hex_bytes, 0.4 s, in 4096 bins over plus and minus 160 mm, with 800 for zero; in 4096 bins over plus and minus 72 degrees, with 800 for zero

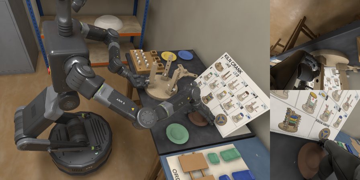R 468 858 623, 0 100 0, 96 0 -28, 96, tips 16 -28 114, 21 120 114, 4 121 115, -12 123 112, -28 117 92. L 160 790 831, 98 -1 19, -10 -87 49, 8, tips 15 -36 125, 24 -60 126, 7 -59 125, -10 -42 59, -21 -41 53. Base. Camera 1669, 8 73 68, 99 -11 0

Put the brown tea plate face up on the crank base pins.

8027FE80A8008008000007F68748458017E681C8007E98168017B48398027C483780380180B800800800E067F086D8188167AB81D7FF7CA80E800800800800800800800800800
